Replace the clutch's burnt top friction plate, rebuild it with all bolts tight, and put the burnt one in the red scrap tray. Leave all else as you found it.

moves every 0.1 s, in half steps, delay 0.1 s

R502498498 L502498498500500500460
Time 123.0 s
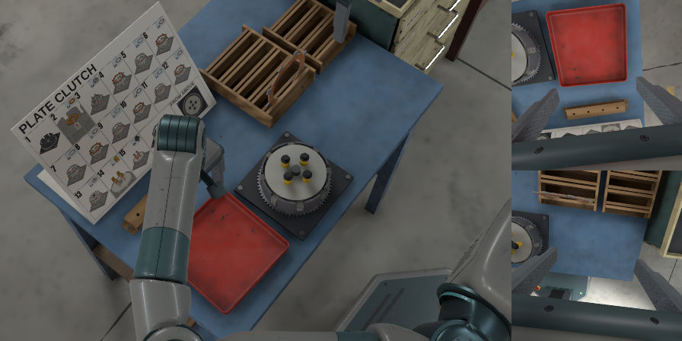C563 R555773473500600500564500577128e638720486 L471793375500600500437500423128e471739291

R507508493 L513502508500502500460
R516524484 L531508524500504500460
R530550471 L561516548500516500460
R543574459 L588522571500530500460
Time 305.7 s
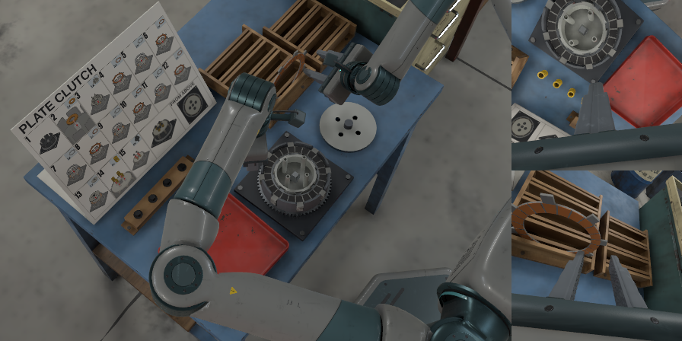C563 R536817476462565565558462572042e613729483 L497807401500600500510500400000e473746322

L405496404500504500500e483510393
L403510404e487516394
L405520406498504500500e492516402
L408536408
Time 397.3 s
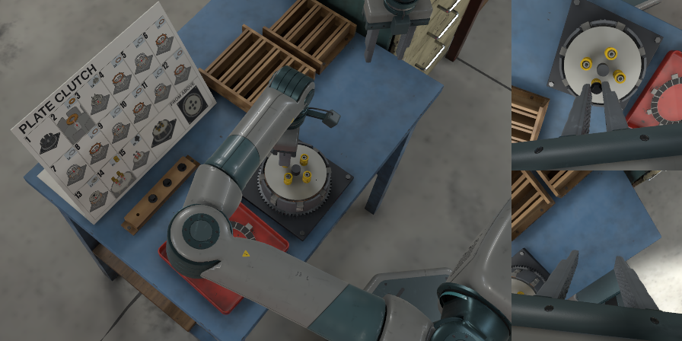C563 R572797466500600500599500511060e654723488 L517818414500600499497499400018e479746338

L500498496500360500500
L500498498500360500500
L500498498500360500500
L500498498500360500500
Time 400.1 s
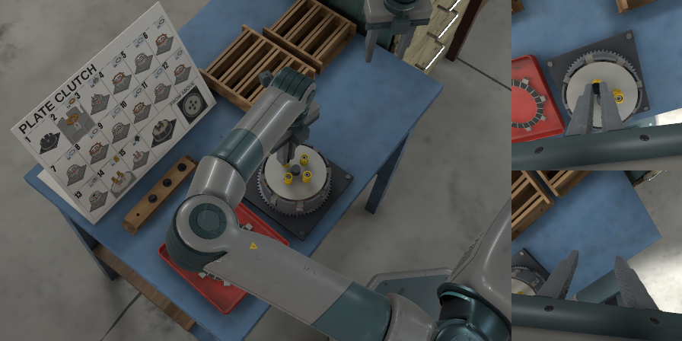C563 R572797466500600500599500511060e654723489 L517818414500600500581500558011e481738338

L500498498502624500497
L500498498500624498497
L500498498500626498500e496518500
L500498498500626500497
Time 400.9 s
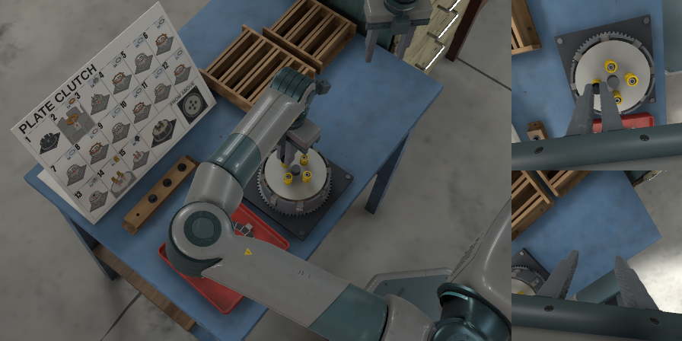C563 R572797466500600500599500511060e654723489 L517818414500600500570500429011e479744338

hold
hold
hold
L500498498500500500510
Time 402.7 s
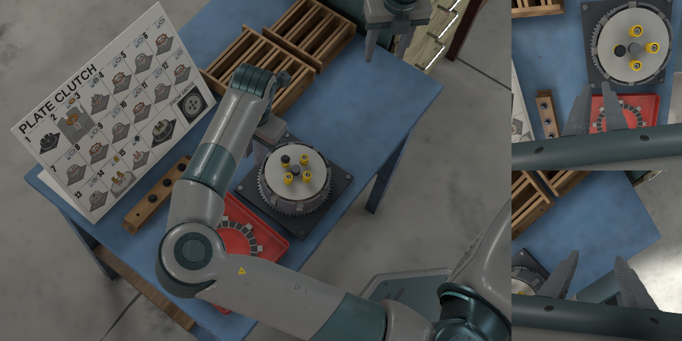C563 R572797466500600500599500511060e654722489 L496810409501600500585499447018e476740327

L347526467500436502500
L349534467500438502500
L351544466502438502500
L357558468502440502500
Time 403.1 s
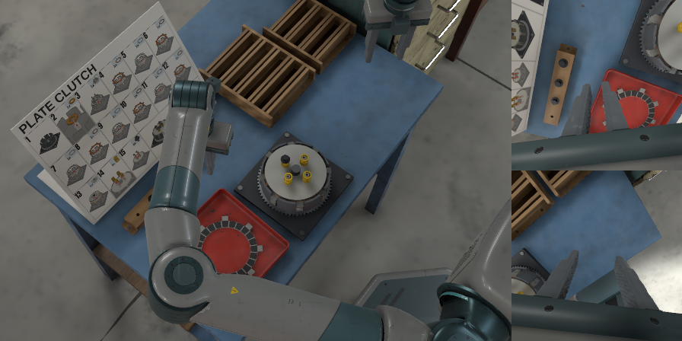C563 R572797466500600500599500511060e654722489 L470814404501600500598499482018e473744319

L367570470500444502500
L398578477500458502500
L433576486500472504500
L467556492
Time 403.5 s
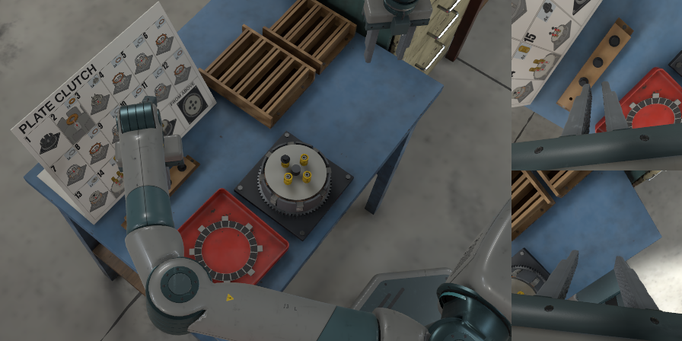C563 R572797466500600500599500511060e654722488 L447825399502600500599498515018e472751318

L488532497e501514508
L498512498502498502500
hold
hold
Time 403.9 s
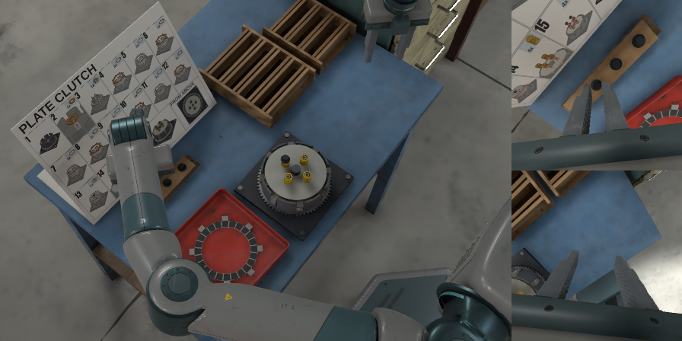C563 R572797466500600500599500511060e654722488 L443833398500600500598500521018e471755318

hold
L500502500
L498508500
L498516500
L500522498
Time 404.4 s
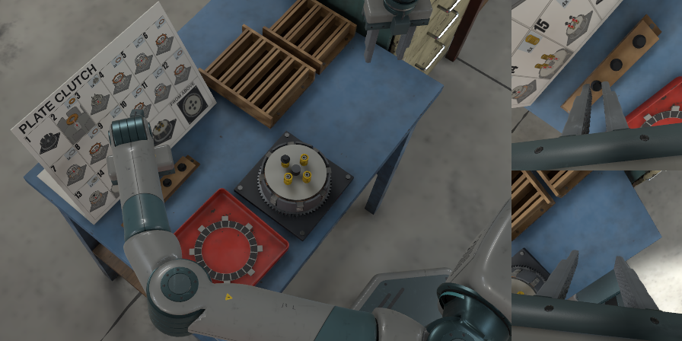C563 R572797466500600500599500511060e654722489 L443834398500600500598500521018e471755318

L502518498
hold
hold
hold
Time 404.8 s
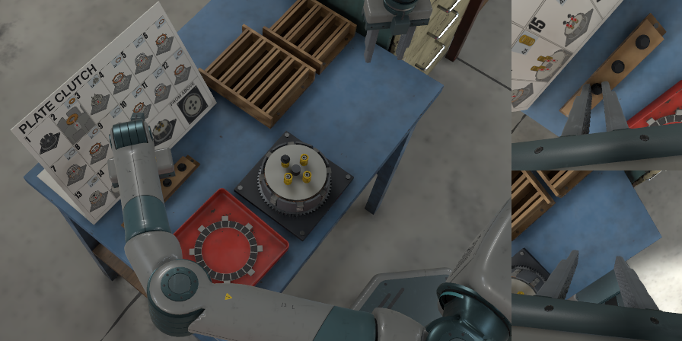C563 R572797466500600500599500511060e654722489 L443837398500600500598500521018e471757318

L500498498500500500482
hold
hold
L502498498
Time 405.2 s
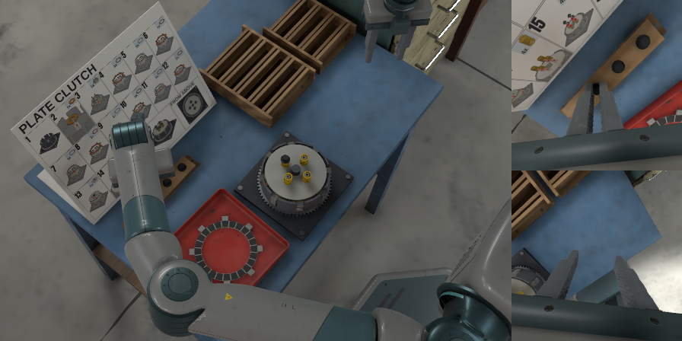C563 R572797466500600500599500511060e654722489 L442837398500600500598500521011e471757318

L502494498
L502480498
L502460498
L512434499500494500500
L528414501500484500500
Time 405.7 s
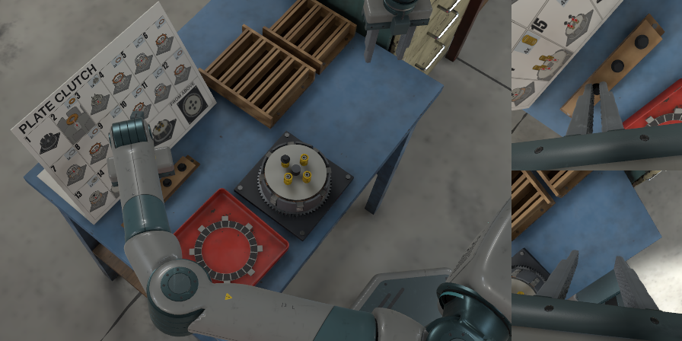C563 R572797466500600500599500511060e654722489 L443835398500600500598500521011e471756318

L560402503500464500500
L594400503500442500500
L624412505498424500500e509436491
L642428507498414498500
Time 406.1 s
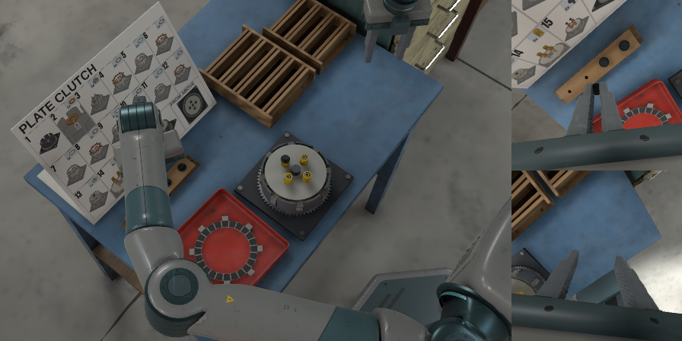C563 R572797466500600500599500511060e654722489 L451820399499600501592500538011e472747315

L650446508498408498500
L652460509500406498500
L654470507500406498500
L654478507500406498500
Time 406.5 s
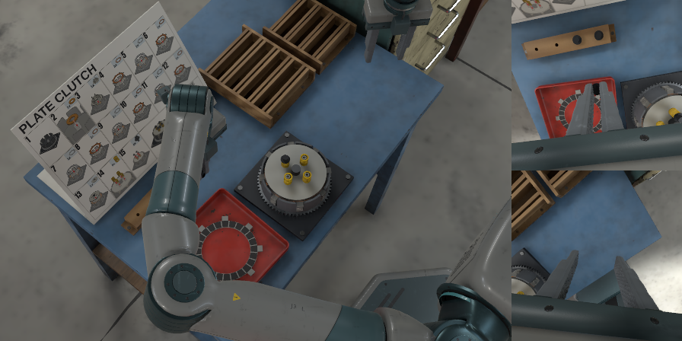C563 R572797466500600500599500511060e654723488 L475809401499600500561501579011e474737315

L656486507500404496500e521456541
L656494509500404498500
L658504507500404498500
L658514509500404498500
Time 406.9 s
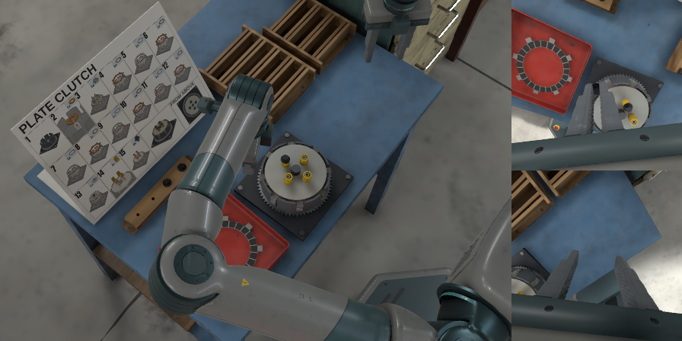C563 R572797466500600500599500511060e654722488 L501806402499600500509500600011e477729321

L640526507500414498500
L612538504500430496500
L570538501500456496500
L534526500
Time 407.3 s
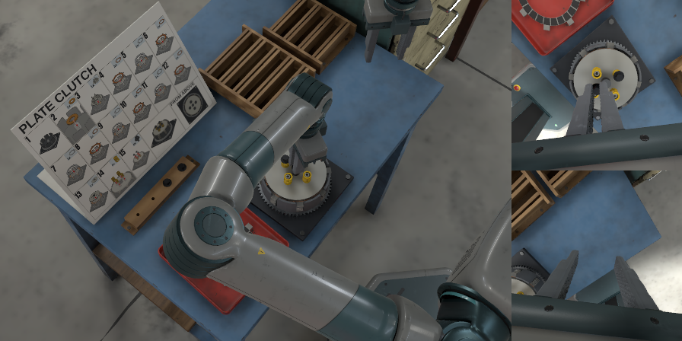C563 R572797466500600500599500511060e654722488 L525810404499600500459499591011e483724333

L512512499500492498500
hold
hold
hold
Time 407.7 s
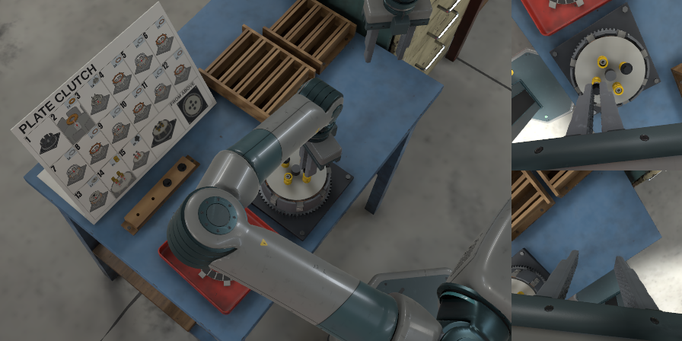C563 R572797466500600500599500511060e654722489 L529814404500600500450500587011e484725336

hold
hold
L499500496
L499504496
L499506496
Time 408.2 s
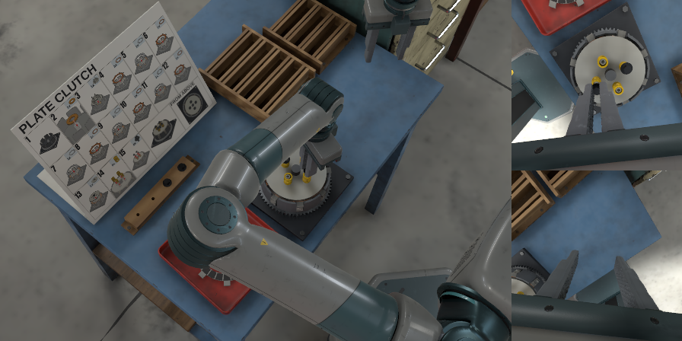C563 R572797466500600500599500511060e654722489 L529814404500600500450500587011e484725336

L499510496
L498510498
L500512498
L500510498
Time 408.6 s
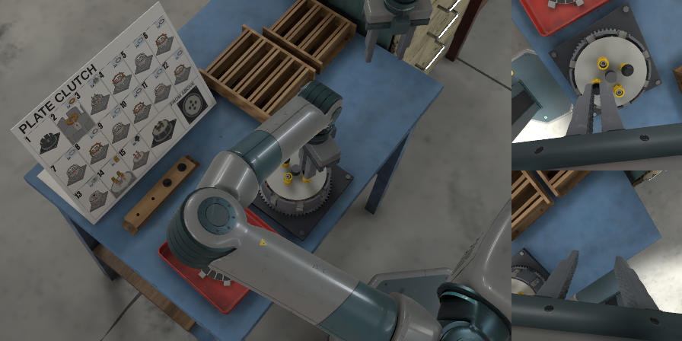C563 R572797466500600500599500511060e654723489 L529816404500600500450500587011e483726336

L500510496
L500510496
L500512496
L500508498
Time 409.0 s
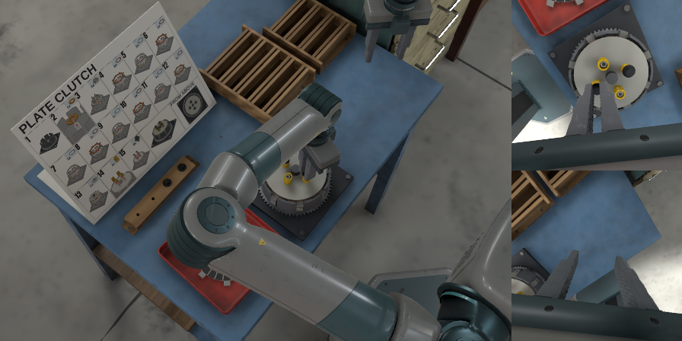C563 R572797466500600500599500511060e654723489 L529818404500600500450500587011e483727336

L500498498
hold
hold
hold
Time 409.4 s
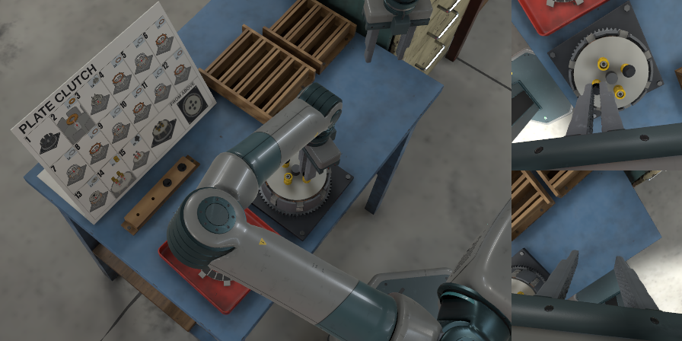C563 R572797466500600500599500511060e654723489 L529818404500600500450500587011e483727336

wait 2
L500498498500520500505
L500500498500544500500
L500500498500578500500
L500500498500604500500
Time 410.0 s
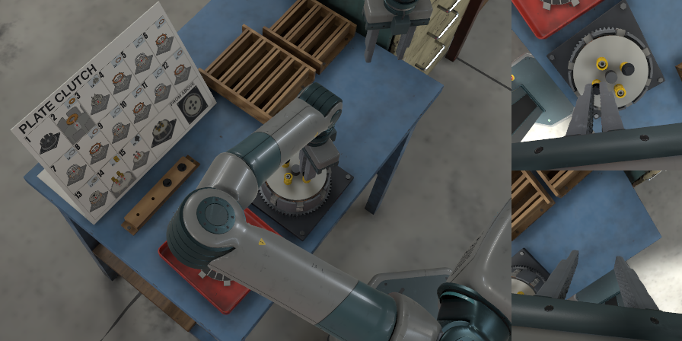C563 R572797466500600500599500511060e654723488 L529818404500600500459500591011e483728336

L500500498500622500500
L502500498500630500500e492526501
L502500498502632500500
L502500498502632500500
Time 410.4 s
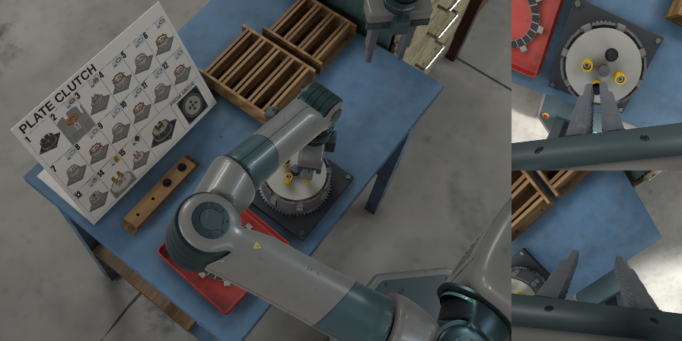C563 R572797466500600500599500511060e654723489 L529818404500600500523500597011e481732337

L500500496500632498500
L500500496500632498500e492524497
L500500496500632500500
L500500496500632500500
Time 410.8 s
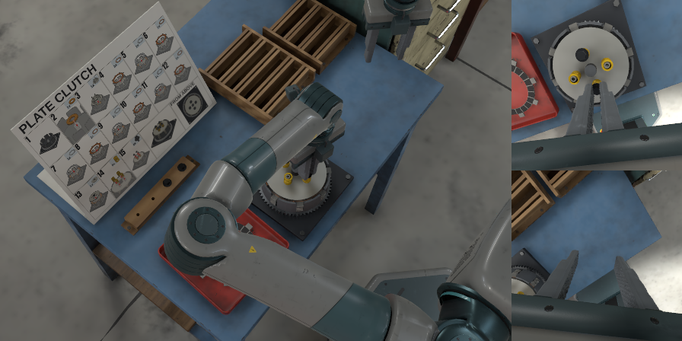C563 R572797466500600500599500511060e654723489 L529818404500600500585500552011e480736336

L500500496500632500500
L500500496500632500500
L500500496500632500500e496522501
L500500496500634500500
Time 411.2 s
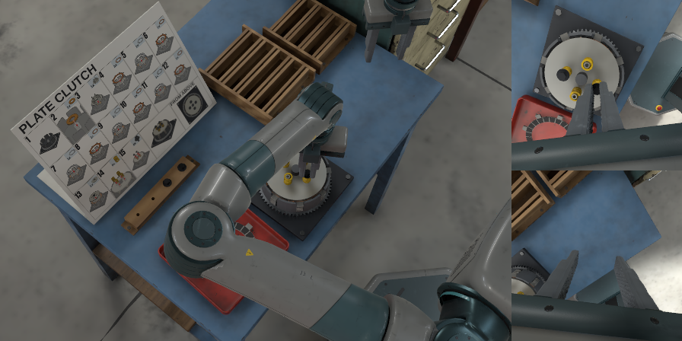C563 R572797466500600500599500511060e654723489 L529818404500600500597500477011e479740336

L500500496500634500500
L499500496500632500500
L499500496500632500500e498518502
L498500498500632500500
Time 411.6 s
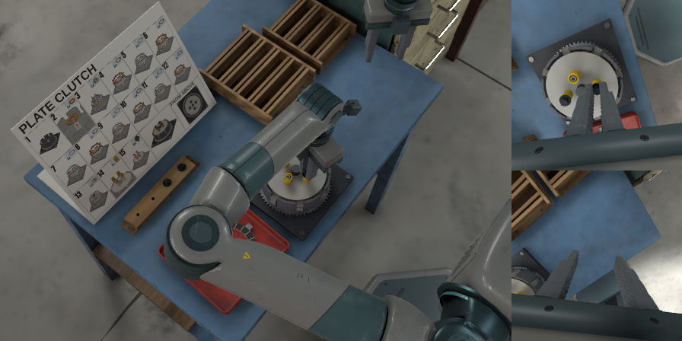C563 R572797466500600500599500511060e654722489 L529818404500600500553500415011e478743336

L498500498500632500500
L498500498500632500500
L498500498500632500500
L498500498500632502500e500514504
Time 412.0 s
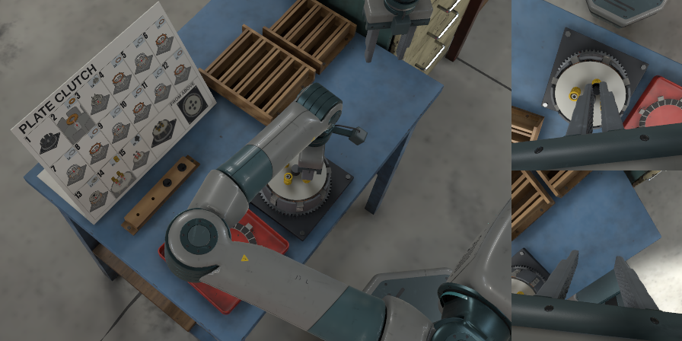C563 R572797466500600500599500511060e654722489 L529818404501600500478500403011e478746336

L498500498500632502500
L498500498500632502500
L498500498500632500500
L500500498500632500500e500510502
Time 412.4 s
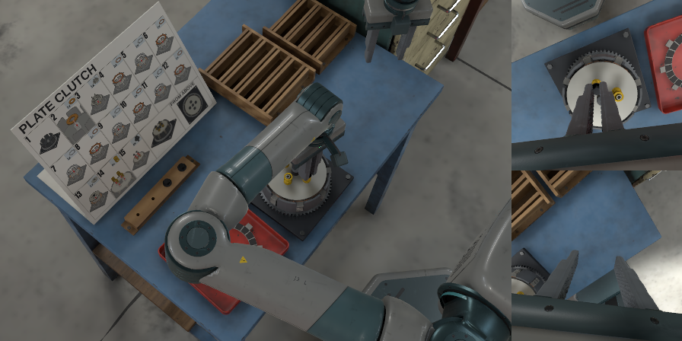C563 R572797466500600500599500511060e654723488 L529818404500600500415500447011e478749337

L500500498500632500500
L500500498502626500500
L500500498502590500500
hold
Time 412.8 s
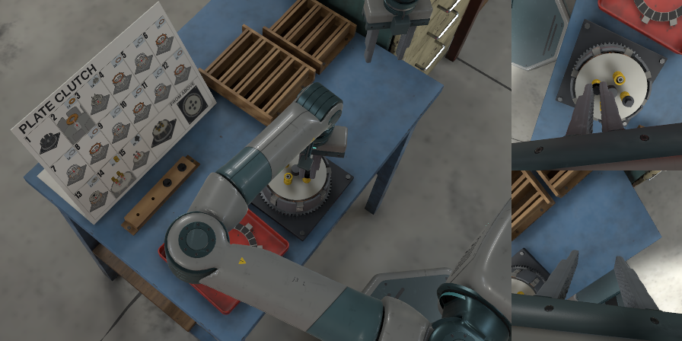C563 R572797466500600500599500511060e654723488 L529818404500600499402500521011e478751337

hold
hold
L500500498500500500500
L500500498500498500510
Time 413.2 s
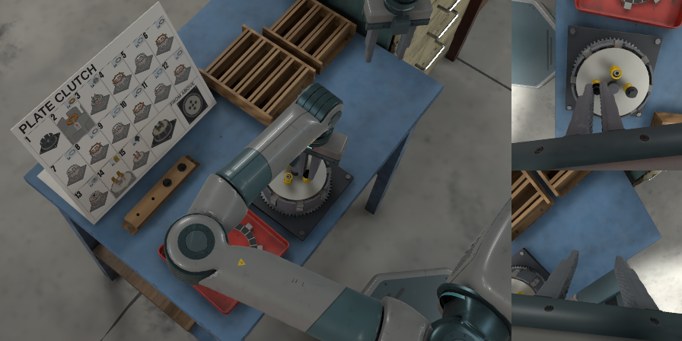C563 R572797466500600500599500511060e654723488 L529818404500600500409500540011e478752337

L500498498500486500507
L500498498500468500500
L500496498500430500500
L500496498500396500500e502486500
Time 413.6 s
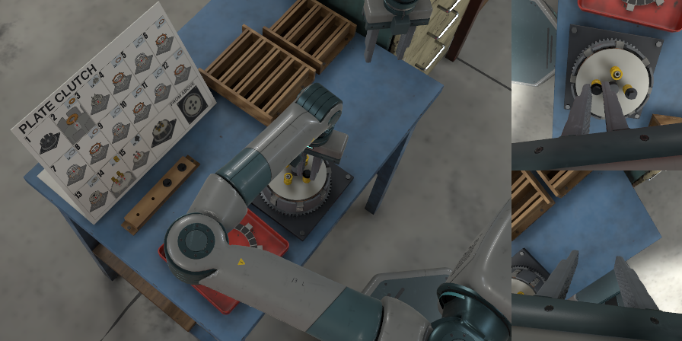C563 R572797466500600500599500511060e654723488 L529818404500600500406500534018e478751337

L500498498500372500500
L500498498500362500500
L500498498500360500500
L500498498500360500500
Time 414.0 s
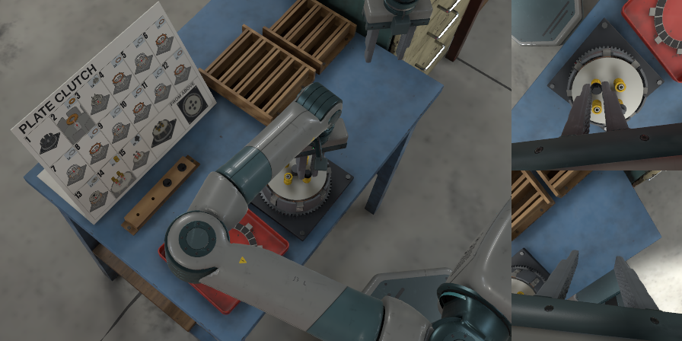C563 R572797466500600500599500511060e654723488 L529818404500600500405500468018e478749337

L500498498500360500500e502484500
L502498496500358500500
L500498496500358500500
L502498496500360500500
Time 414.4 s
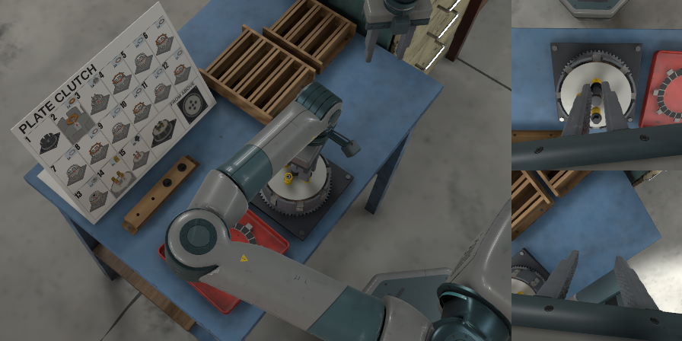C563 R572797466500600500599500511060e654722488 L529818404500600499460500408018e478746337

L500498498500360500500e502484498
L500498498500360500500
L500498498500358500500
L500498498502360500500
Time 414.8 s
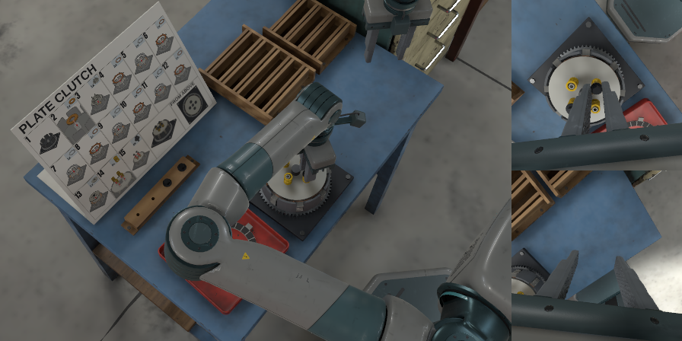C563 R572797466500600500599500511060e654723489 L529818404500600499541499409018e479744336

L500498498500360500500e504482500
L500500498500360500500
L500498498500358500500
L500498496500358502500e506476501
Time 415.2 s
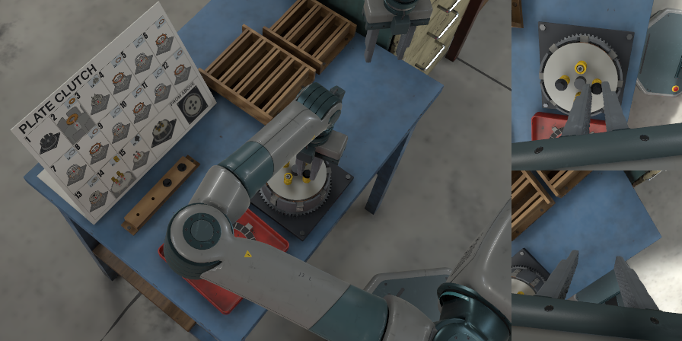C563 R572797466500600500599500511060e654722489 L529818404501600500595499468018e479740336

L500498496500360502500
L500498498500360500500
L500498498500360500500
L500498498502358500500e506474499
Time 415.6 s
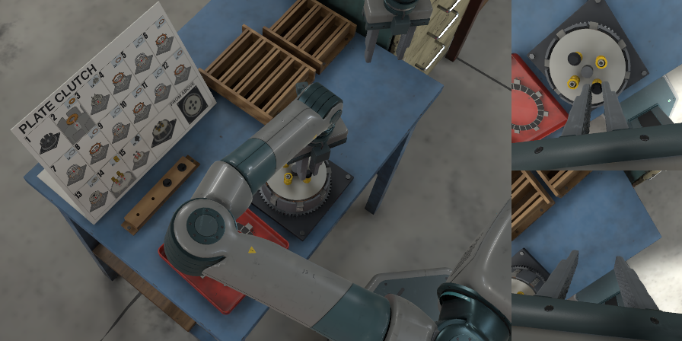C563 R572797466500600500599500511060e654723488 L529818404500600500587500549018e480736336

L500498496500360500500
L500498498500364500500
L500498496500392500500
L500498498500426500500
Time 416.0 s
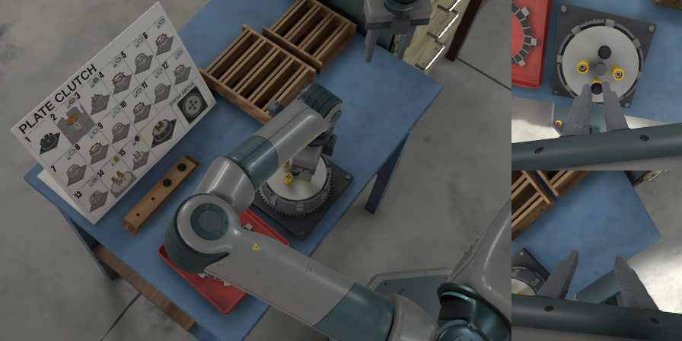C563 R572797466500600500599500511060e654722488 L529818404500600500523500597018e481732336

L500498498500462500500
L500500498500486500491
L500498498500508500500
L500498498500530500500
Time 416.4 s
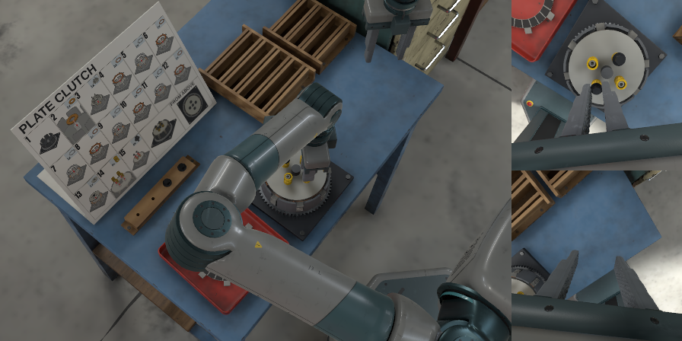C563 R572797466500600500599500511060e654722489 L529818404500600500490500599011e482730336

L500498498500568500497
L500498498500600500497e494516499
L500498498502622500497
L500498498502630500497
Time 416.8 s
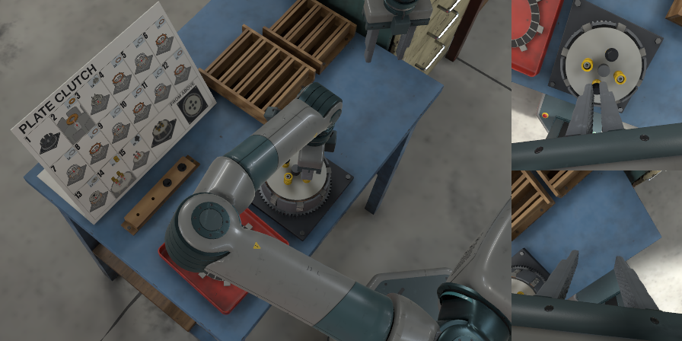C563 R572797466500600500599500511060e654723489 L529818404500600500522500598011e481732336

L500498496502634500497
L500498496500634500497
L500498496500634500497e494526501
L500500496500632500500
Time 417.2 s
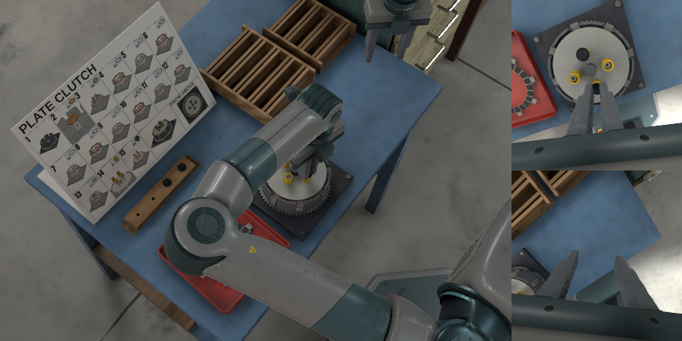C563 R572797466500600500599500511060e654722489 L529818404500600500584500554011e480736336

L500500496500632500500
L500498496500632500500e496518500
L500498496500634500500
L500500496500634500500
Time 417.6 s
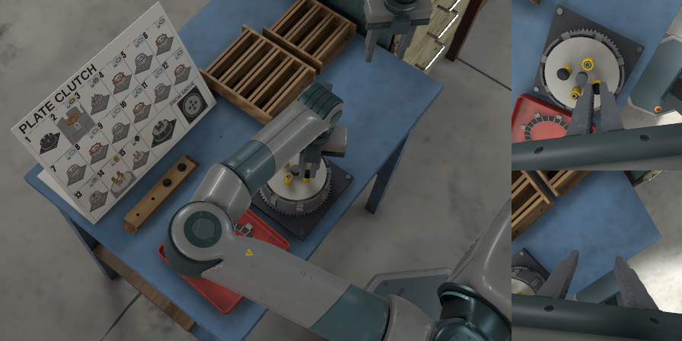C563 R572797466500600500599500511060e654722489 L529818404500600500598500479011e479740336

L500500496500634500500
L500500496500632500500
L500500498500632500500e498516502
L500498498498632500500
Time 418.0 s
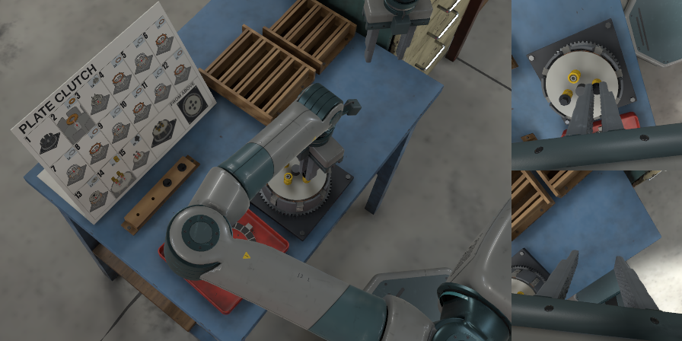C563 R572797466500600500599500511060e654723488 L529818404500600500554500416011e478743336

L498498498498634500500
L498500498500634500500
L498500498500634500500
L500500498500632500500e498516502
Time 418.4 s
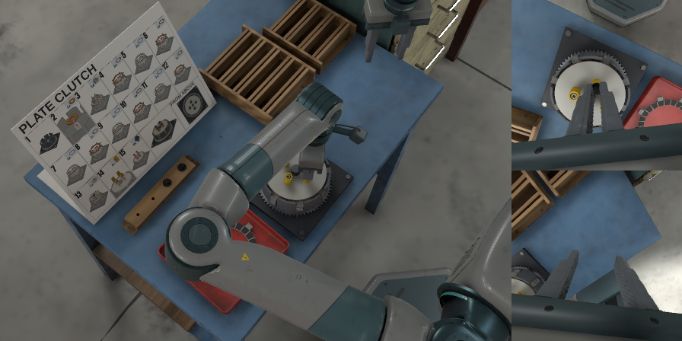C563 R572797466500600500599500511060e654723488 L529818404500600500479500402011e478746337

L500500498500632500500
L500500498500632500500
L500500498500634500500
L500500498500634500500e498516502
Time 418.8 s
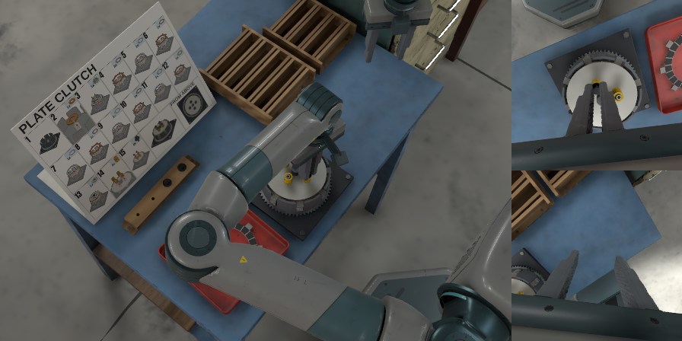C563 R572797466500600500599500511060e654723488 L529818404500600500416500446011e478749337

L500500498500634500500
L500498498502626500500
L500498498502590500500
hold
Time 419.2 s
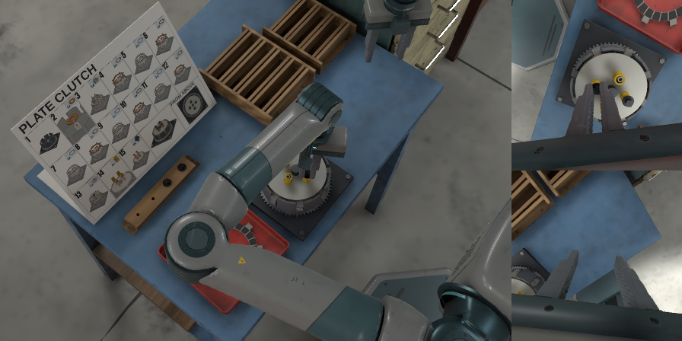C563 R572797466500600500599500511060e654722489 L529818404500600499402500521011e478751337

hold
L500498498500502500500
hold
hold
L500498498500486500507
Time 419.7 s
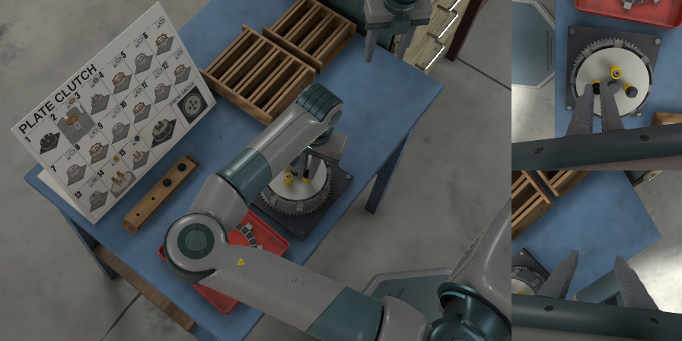C563 R572797466500600500599500511060e654722489 L529818404500600500409500541011e478752337

L500498498500468500500
L500498498500430500500e502488500
L500500498500396500500
L500498498500370500500
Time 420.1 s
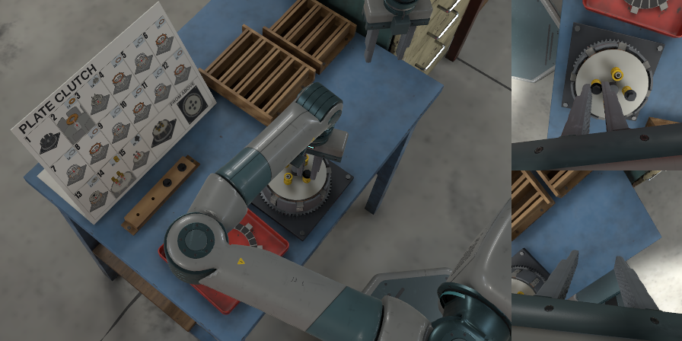C563 R572797466500600500599500511060e654722489 L529818404500600500403500525018e478751337

L500498496500362500500
L500498496500360500500
L500498498500360500500e502486500
L500498498500360500500
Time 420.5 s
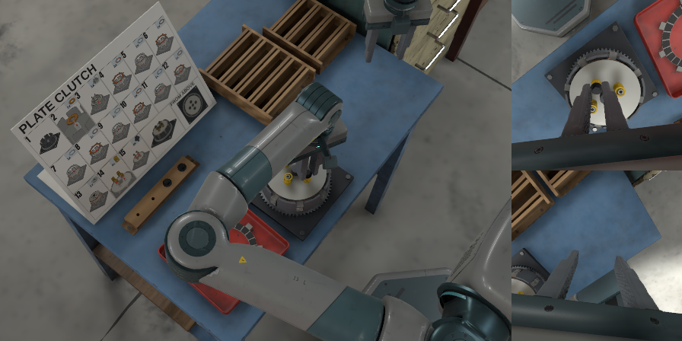C563 R572797466500600500599500511060e654723488 L529818404500600499414500449018e478749337

L500498498500358500500
L500500496500358500500e502484498
L500498498500358500500
L500498498502360500500
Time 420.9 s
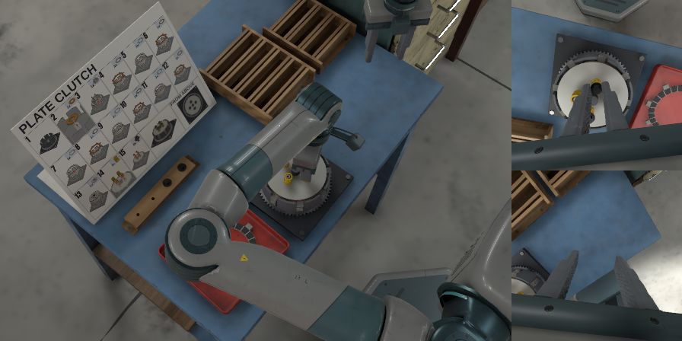C563 R572797466500600500599500511060e654722489 L529818404500600499480499402018e478746337

L500498498500360500500
L500498496500360500500e502484498
L500498498500360500500
L500498498500360502500
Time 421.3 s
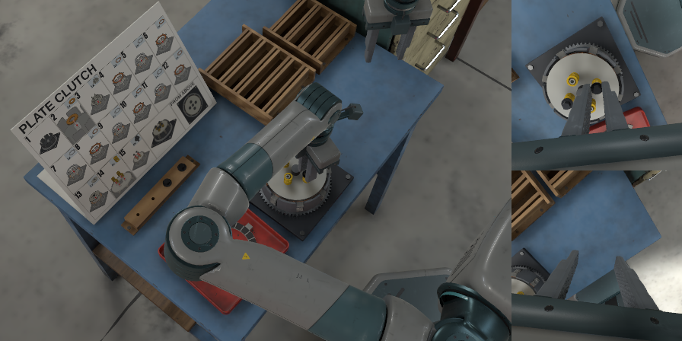C563 R572797466500600500599500511060e654723489 L529818404501600500559499419018e479743336

L502500498500360500500
L502498498502358500500e504478499
L500498496502358500500
L500498496500360500500
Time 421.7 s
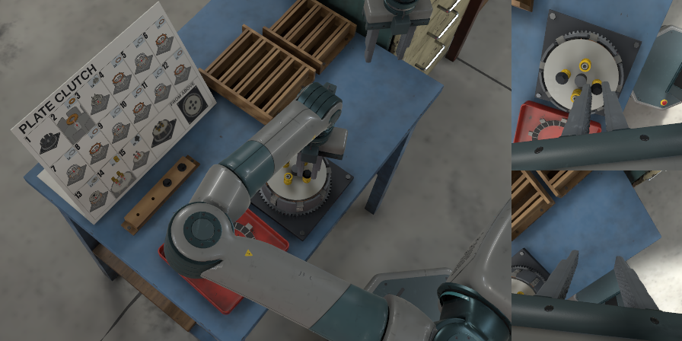C563 R572797466500600500599500511060e654722489 L529818404500600500599500489018e479740336

L500498496500360500500
L500498498500360500500e508476503
L500498498500358500500
L500498498500360500500
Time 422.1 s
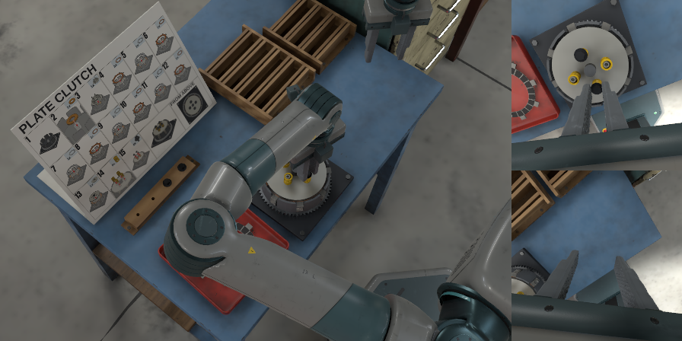C563 R572797466500600500599500511060e654722489 L529818404500600500575500566018e480736336

L500498498500364500500
L500498498500392500500
L500498496500426500500
L500498498500462500500
